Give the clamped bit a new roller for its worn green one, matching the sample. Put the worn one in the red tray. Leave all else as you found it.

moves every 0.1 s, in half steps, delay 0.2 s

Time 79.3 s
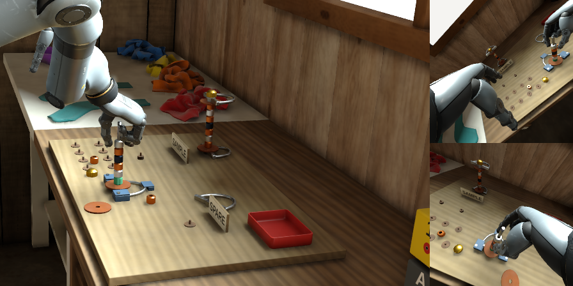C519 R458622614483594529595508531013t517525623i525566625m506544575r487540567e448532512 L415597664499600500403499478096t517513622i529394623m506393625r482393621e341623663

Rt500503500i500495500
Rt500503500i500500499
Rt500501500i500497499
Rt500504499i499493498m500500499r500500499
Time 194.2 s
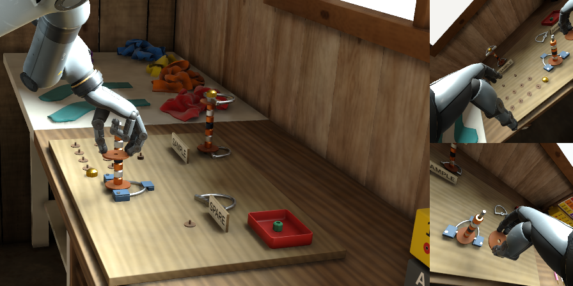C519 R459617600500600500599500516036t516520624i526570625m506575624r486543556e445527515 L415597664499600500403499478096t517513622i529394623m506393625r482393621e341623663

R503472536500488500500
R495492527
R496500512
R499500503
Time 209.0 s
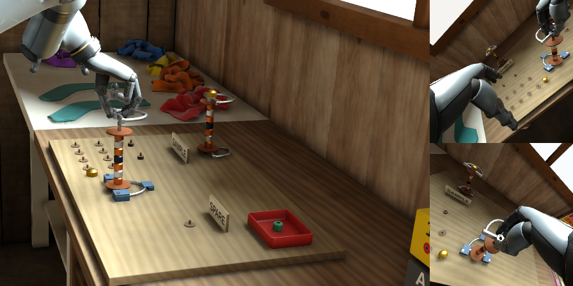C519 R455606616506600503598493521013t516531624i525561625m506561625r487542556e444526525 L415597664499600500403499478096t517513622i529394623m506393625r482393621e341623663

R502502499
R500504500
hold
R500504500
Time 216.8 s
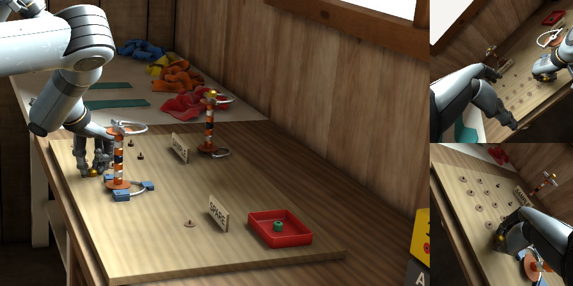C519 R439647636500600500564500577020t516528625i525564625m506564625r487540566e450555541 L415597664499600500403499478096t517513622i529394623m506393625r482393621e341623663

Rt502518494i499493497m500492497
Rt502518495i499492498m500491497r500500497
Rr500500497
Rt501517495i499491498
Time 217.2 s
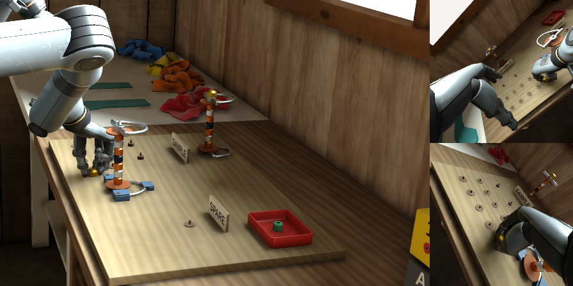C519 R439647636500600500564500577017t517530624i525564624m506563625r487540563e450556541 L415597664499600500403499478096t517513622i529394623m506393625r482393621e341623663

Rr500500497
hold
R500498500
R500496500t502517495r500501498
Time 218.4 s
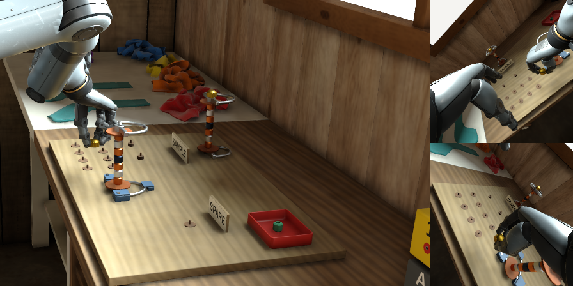C519 R440627636500600500564500577017t516530624i525564625m506564625r486542557e448543537 L415597664499600500403499478096t517513622i529394623m506393625r482393621e341623663

R525410487500478500500
R530428484500456500500
R535448480500442500500
R540466477500438500500
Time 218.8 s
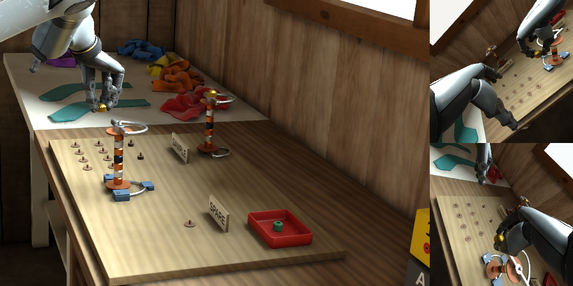C519 R443608634500600500558499582017t516530624i525564625m506564625r486542557e446531527 L415597664499600500403499478096t517513622i529394623m506393625r482393621e341623663

R544480477500436500500
R548494475500436500500
R548500472499436498500
R548504472499436498500
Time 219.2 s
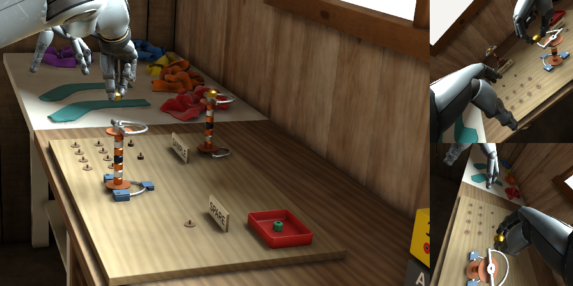C519 R453599629500600501510499599017t516530624i525564625m506564625r486542557e448532516 L415597664499600500403499478096t517513622i529394623m506393625r482393621e341623663

R539514476500444500500
R525532480500458500500
R505536482500474500500
R483526485e502506492
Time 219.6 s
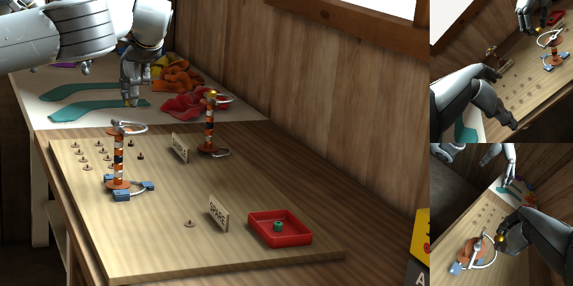C519 R462601623500600501468499595017t516530624i525564625m506564625r486542557e454546513 L415597664499600500403499478096t517513622i529394623m506393625r482393621e341623663

R475512487
hold
R496500498
hold
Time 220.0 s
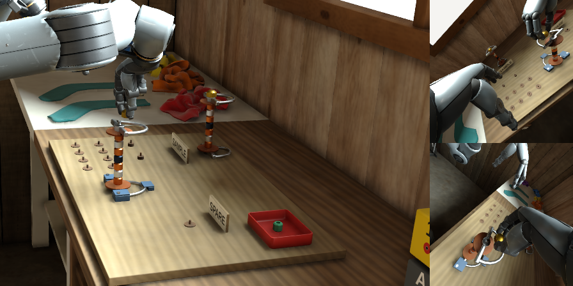C519 R459606620500600501461499592017t516530624i525564625m506564625r486542557e454549512 L415597664499600500403499478096t517513622i529394623m506393625r482393621e341623663

hold
hold
hold
hold
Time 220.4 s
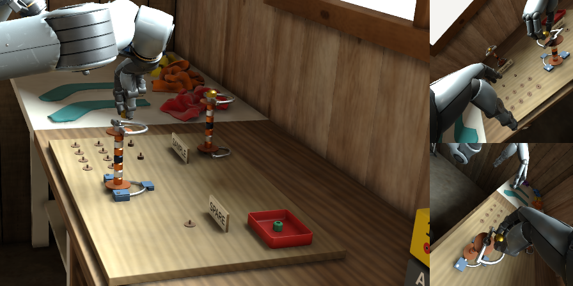C519 R459606620500600500461499592017t516530624i525564625m506564625r486542557e454549512 L415597664499600500403499478096t517513622i529394623m506393625r482393621e341623663

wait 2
R499500498
R496500493
R494500490
R494500490
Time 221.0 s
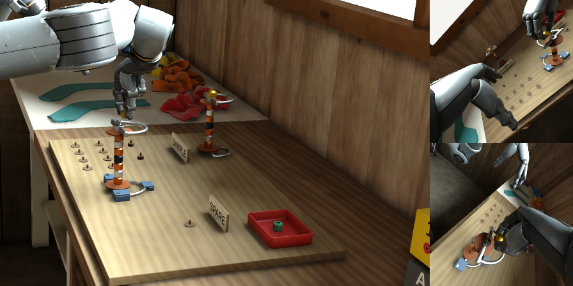C519 R459606620500600500461499592017t516530624i525564625m506564625r486542557e454549512 L415597664499600500403499478096t517513622i529394623m506393625r482393621e341623663

R495498492t503516495i499491497
R492500491
R492500491
R494500490
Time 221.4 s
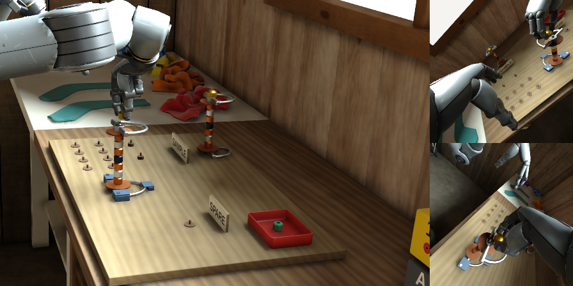C519 R458606618500600500461499592017t516530624i525564625m506563625r486542557e454549509 L415597664499600500403499478096t517513622i529394623m506393625r482393621e341623663

R494498490
R494500490
R494500490
R496500493
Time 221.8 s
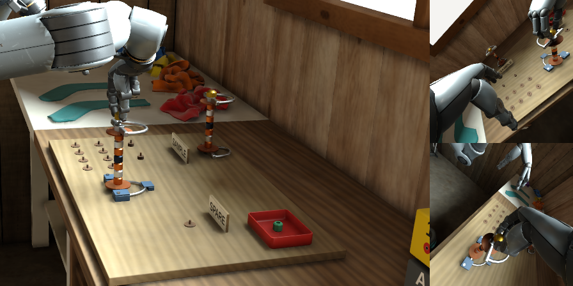C519 R457606616500600501461499592017t517530624i525563625m506563625r486542557e454548507 L415597664499600500403499478096t517513622i529394623m506393625r482393621e341623663

R499502498
hold
R498504501
hold
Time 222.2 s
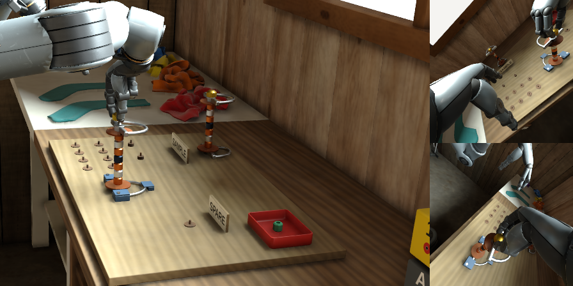C519 R456606615500600501461499592017t517530624i525564625m506563625r486542557e454548506 L415597664499600500403499478096t517513622i529394623m506393625r482393621e341623663

R501502502
R501502502
R500504500
R499506498
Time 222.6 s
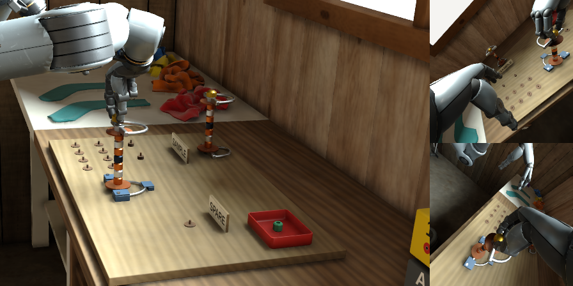C519 R455607615500600500461500592017t517530624i525564625m506563625r486542557e454549506 L415597664499600500403499478096t517513622i529394623m506393625r482393621e341623663

R500500500
hold
hold
hold
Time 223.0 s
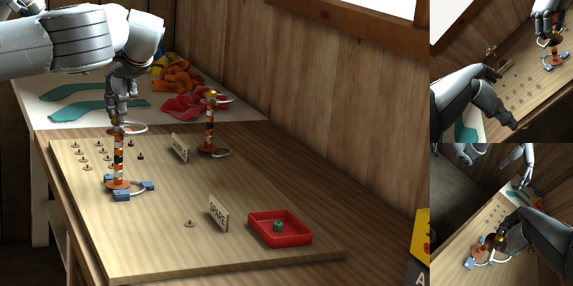C519 R456607615500600501461499592017t517530624i525563625m506563625r486542557e454549506 L415597664499600500403499478096t517513622i529394623m506393625r482393621e341623663

hold
Rt501517495
hold
R500498500
hold
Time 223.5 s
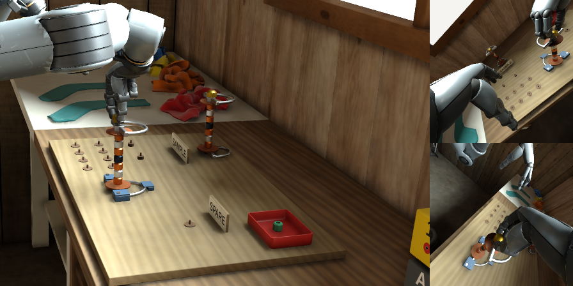C519 R456607615500600500461499592017t517530624i525563625m506563625r486542557e454549506 L415597664499600500403499478096t517513622i529394623m506393625r482393621e341623663

R499498498
hold
hold
R499500498
R499504498
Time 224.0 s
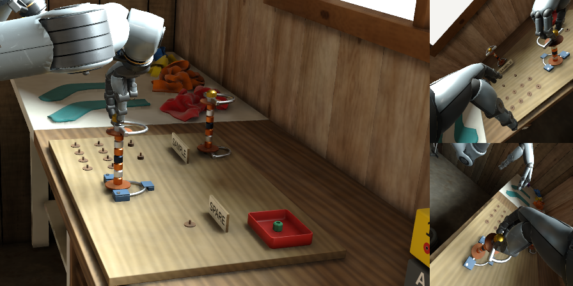C519 R455607615500600500461499592017t516530624i525563625m506563625r486542557e454549506 L415597664499600500403499478096t517513622i529394623m506393625r482393621e341623663

hold
R500504500
R500500500
hold
hold
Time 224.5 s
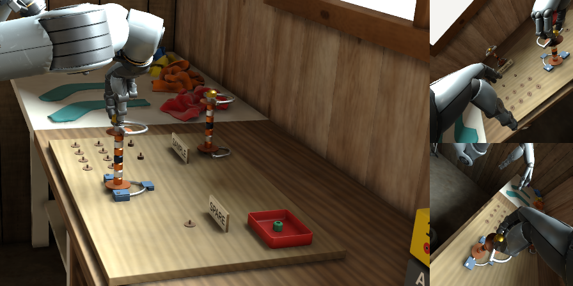C519 R455607615500600501461499592017t516530624i525563625m506563625r486542557e454549506 L415597664499600500403499478096t517513622i529394623m506393625r482393621e341623663

hold
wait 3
R500498500
R502496499
R504498502
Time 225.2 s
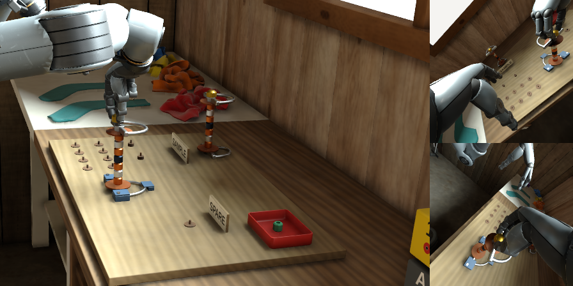C519 R455607615500600500461499592017t516530624i525563625m506563625r486542557e454549506 L415597664499600500403499478096t517513622i529394623m506393625r482393621e341623663

R504500502
R503502501
R500502500
R500504500
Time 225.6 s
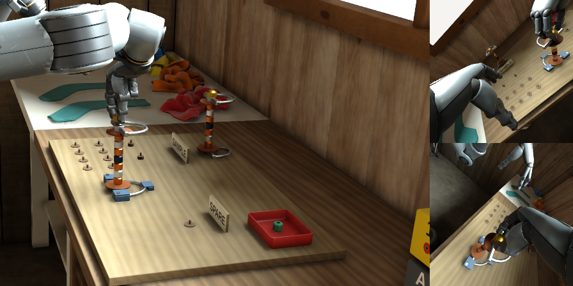C519 R456607615500600500461499592017t516530624i525563625m506563625r486542557e454549506 L415597664499600500403499478096t517513622i529394623m506393625r482393621e341623663

R500504500
R500504500
R499504498
R499506498
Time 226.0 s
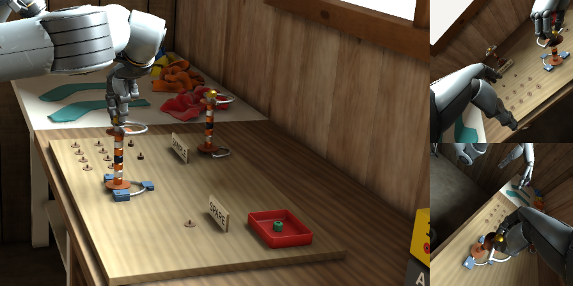C519 R456608615500600500461499592017t516530624i525563625m506563625r486542557e454550506 L415597664499600500403499478096t517513622i529394623m506393625r482393621e341623663

R500500500
hold
hold
hold
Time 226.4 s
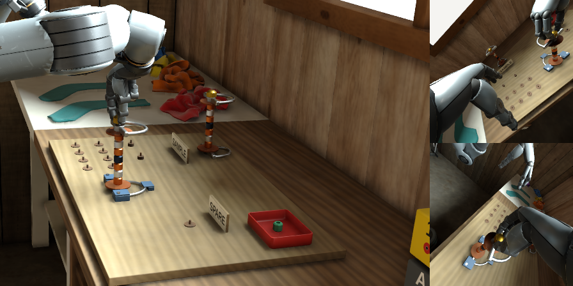C519 R456608615500600501461499592017t516530624i525563625m506563625r486542557e454550506 L415597664499600500403499478096t517513622i529394623m506393625r482393621e341623663

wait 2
R499500498499508498500
R499500498499518498500
R499500498500534500500
R499502498500548500500e486458485
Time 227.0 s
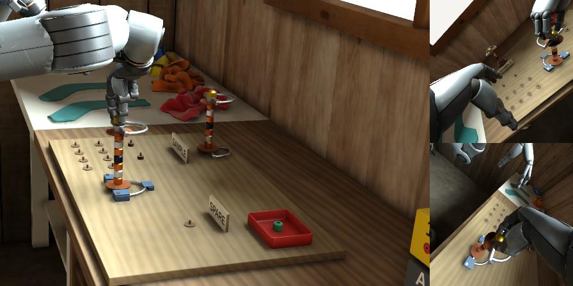C519 R456608615500600500463500593017t516530624i525563625m506563625r486542557e454549506 L415597664499600500403499478096t517513622i529394623m506393625r482393621e341623663

R499502498500560500500e477436493
R499500498500568500500
R499502498498572501500e492478498
R499502498500580500500e507514503
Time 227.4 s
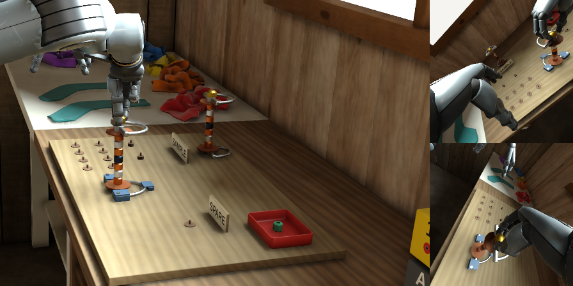C519 R456608615500600500503500600017t516530624i525563625m506563625r486542557e451540504 L415597664499600500403499478096t517513622i529394623m506393625r482393621e341623663

R500500500500590500500
R500500500500596500500
R499500503499598498500
R499500503499600498500e492484581
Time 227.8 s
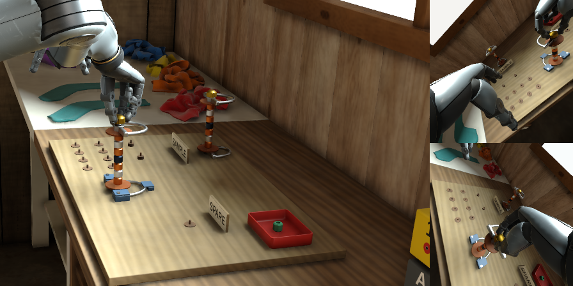C519 R456608615499600500560501580017t516530624i525563625m506563625r486542557e451538505 L415597664499600500403499478096t517513622i529394623m506393625r482393621e341623663

R501500502499602498500
R500500500499602498500e481490594
R499500498498600501500e476490593
R499500498498600501500e469492590
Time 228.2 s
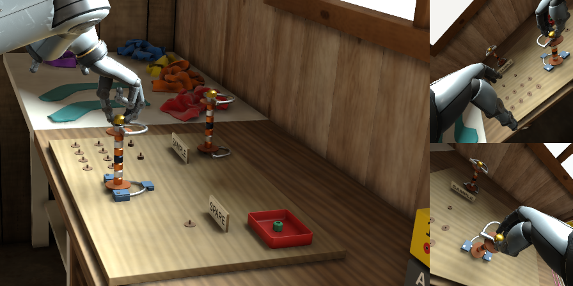C519 R456608616500600500596500527017t516530624i525563625m506563625r486542557e449536521 L415597664499600500403499478096t517513622i529394623m506393625r482393621e341623663

R500500500497600499500
R500500500497600499500e464504582
R499502498497598499500e447482578
R499502498499582498500e443474567
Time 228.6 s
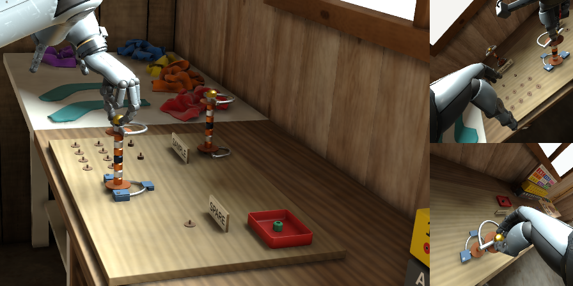C519 R456608616500600500589500454017t516530624i525563625m506563625r486542557e444536540 L415597664499600500403499478096t517513622i529394623m506393625r482393621e341623663

R499500498500560500500e454484548
R499496498501532502500e471488525
R500494500
R500494500500500500500
